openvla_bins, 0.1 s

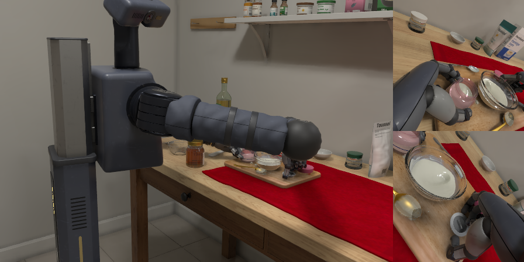R 317 156 1316, -1 97 25, 46 -22 86, 30, tips 16 16 107, 16 78 107, 6 43 74, -10 40 66, -21 40 58. L 194 92 1468, 55 59 -60, -79 12 -60, 54, tips 16 -12 124, 24 -79 125, 7 -83 125, -10 -42 56, -22 -42 51. Base. Camera 1230, 2 -97 -23

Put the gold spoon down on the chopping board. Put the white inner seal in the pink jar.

128 128 128 128 128 128 78 128 128 128 128 128 128 128 128 128 128 128 128 128 128 128 128 128 128 128 128 128 105 128 128 128 128 128 128 128 128 128 128 128 128 128 128 128 128 128 128
